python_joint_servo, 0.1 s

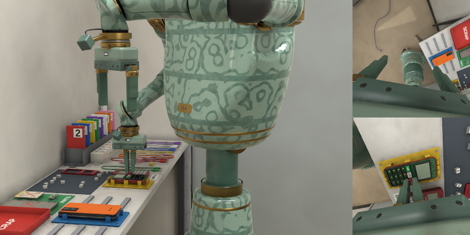R joints -49 32 4 121 48 -80 -6, 99 -359 50, 1 1 -100, 67 -74 0, 8. L joints 90 34 -89 102 124 -109 103, 441 135 360, 0 0 -100, 0 -100 0, 110. Torso joints 499. Base. Camera 1001 1070 503, -60 -78 -16, -79 61 0
right.servo_j([-0.861, 0.562, 0.071, 2.108, 0.835, -1.396, -0.099])
right.gripper.move(0.008)
left.servo_j([1.568, 0.589, -1.560, 1.775, 2.158, -1.909, 1.801])
left.gripper.move(0.110)
torso.move(0.499)
base.move(0.000, 0.000, 0.000)

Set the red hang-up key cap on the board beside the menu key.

right.servo_j([-0.853, 0.559, 0.062, 2.080, 0.828, -1.363, -0.122])
right.gripper.move(0.006)
